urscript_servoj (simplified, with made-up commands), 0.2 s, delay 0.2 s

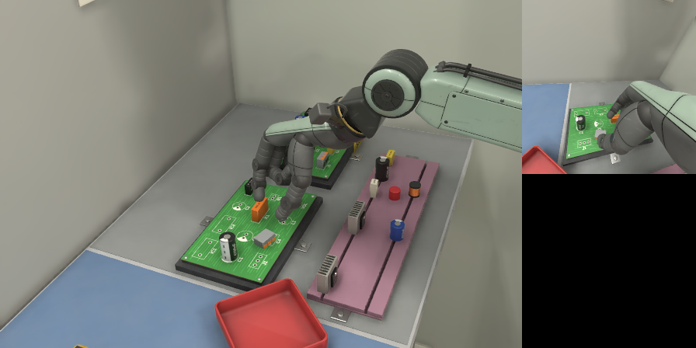R joints -1 -9 107 1 -54 38, 560 57 98, 21 40 -89, 88 -47 0, 23, tips 19 27 149, 20 85 150, 8 52 89, -14 48 79. Torso joints 759. Base. Camera 217 639 603, 43 -71 -56, -87 -48 -7
servoj([-0.0248, -0.1573, 1.8686, 0.0234, -0.9404, 0.6626])
rq_move(204)
set_thumb([0.019, 0.027, 0.149])
set_index([0.020, 0.085, 0.150])
set_middle([0.008, 0.052, 0.089])
set_ring([-0.014, 0.048, 0.079])
set_torso([0.759])
set_base([0.000, 0.000, 0.0000])

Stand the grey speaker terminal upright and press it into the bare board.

servoj([-0.1955, -0.2062, 1.8763, -0.3660, -0.9240, 1.2973])
set_index([0.019, 0.085, 0.150])
set_middle([0.008, 0.052, 0.090])
set_base([0.000, 0.000, 0.0003])
